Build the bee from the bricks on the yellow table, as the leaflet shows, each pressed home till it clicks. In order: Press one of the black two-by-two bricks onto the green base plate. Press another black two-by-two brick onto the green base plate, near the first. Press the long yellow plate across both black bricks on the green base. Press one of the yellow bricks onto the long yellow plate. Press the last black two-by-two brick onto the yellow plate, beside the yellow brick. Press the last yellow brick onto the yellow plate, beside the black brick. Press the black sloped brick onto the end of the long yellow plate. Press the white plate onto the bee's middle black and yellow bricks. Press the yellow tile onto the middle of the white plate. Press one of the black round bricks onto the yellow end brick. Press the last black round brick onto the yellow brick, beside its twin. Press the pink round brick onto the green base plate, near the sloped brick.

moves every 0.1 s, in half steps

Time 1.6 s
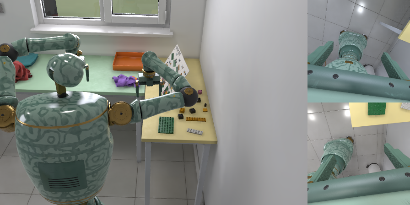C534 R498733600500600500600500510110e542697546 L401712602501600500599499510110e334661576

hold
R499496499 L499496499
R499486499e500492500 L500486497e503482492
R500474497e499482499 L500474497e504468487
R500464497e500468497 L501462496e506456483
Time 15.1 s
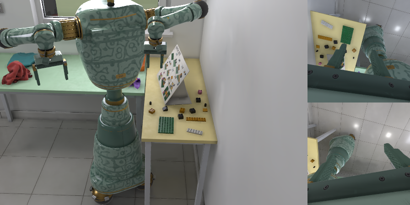C534 R389683550500600500409500460110e332648588 L506691605499600500400499507055e562630649

L557572562500532500500
L555572563500532500500
L554572561502532499500
L554576561502532499500
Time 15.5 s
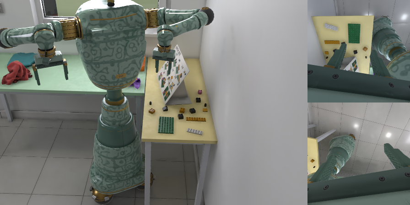C534 R389683550500600500409500460110e332648588 L516704616499600500404499527055e573644662

L552578559502532499500
L551578558500532500500
L549580556500532500500
L548582554499532498500
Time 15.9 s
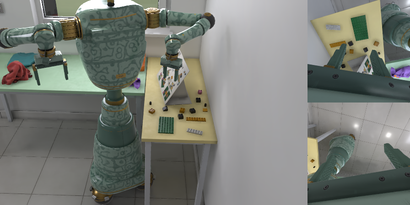C534 R389683550500600500409500460110e332648588 L528723630499600500414499551055e578656680

L545584553499532498500
L545586551500532500500
L542588550502532499500
L540590548500532500500
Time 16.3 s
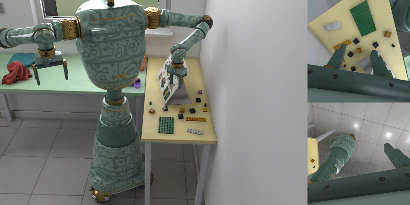C534 R389683550500600500409500460110e332648588 L537741640499600501428499569055e579664694

L538592543500532500500
L536594541499534498500
L533596538499534498500
L529600535500532500500
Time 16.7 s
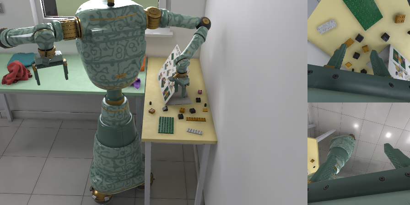C534 R389683550500600500409500460110e332648588 L545761649500600501446499584055e577669700

L526600530498532501500
L520600525498532501500
L517594520500530500500e494536468
L511588515500528500500e493538462
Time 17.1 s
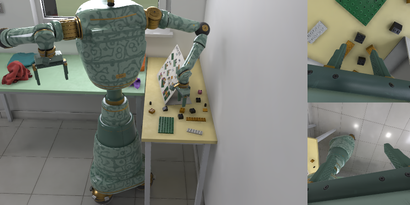C534 R389683550500600500409500460110e332648588 L550782654500600501467499594055e576676695

L507578508499524498500
L504566507500520500500
L503550503498516501500
L501534502498512501500
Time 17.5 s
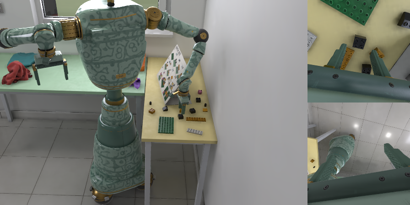C534 R389683550500600500409500460110e332648588 L551797655500600500481500598055e574683689

L500518500
hold
L500500500
hold
L500502500
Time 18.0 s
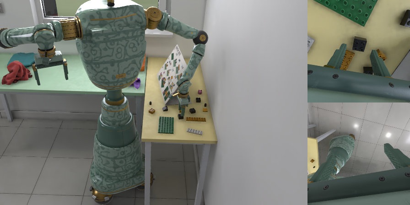C534 R389683550500600500409500460110e332648588 L551799655500600500484500599055e574685688

L498512501500498500500
L495522504
L494528502500498500500
L498528501
